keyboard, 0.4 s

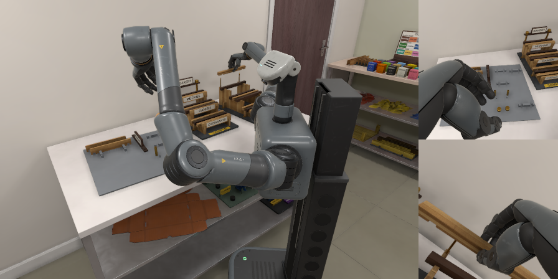R 139 456 1783, -30 92 26, -60 -39 69, 12, tips 17 33 124, 25 61 125, 6 61 124, -14 61 120. L -173 280 897, 43 85 31, 70 -10 -70, 29, tips 17 -24 123, 26 -70 125, 6 -70 124, -15 -70 121. Base. Camera 728, -1 48 88, 100 3 0

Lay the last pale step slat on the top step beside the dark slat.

R> d28 f66 w27 x12 L> x1
